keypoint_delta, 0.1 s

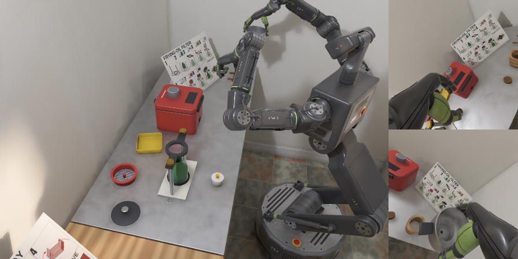R 331 681 1603, 0 100 -1, -93 0 37, 96, tips 15 -10 123, 21 111 120, 4 110 125, -13 106 122, -28 103 103. L 144 699 1178, -1 100 0, 79 1 -61, 44, tips 15 -17 124, 23 -77 125, 6 -76 125, -10 -41 66, -22 -40 59. Base. Camera 1049, 0 65 76, 100 0 0

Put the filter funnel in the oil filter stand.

R499499499495501503506501498t497526502i499480506m502480502r502493502l500500500 L499500499504501498497501504t500500500i501500500m499500500r500500500l500500500 B505507531
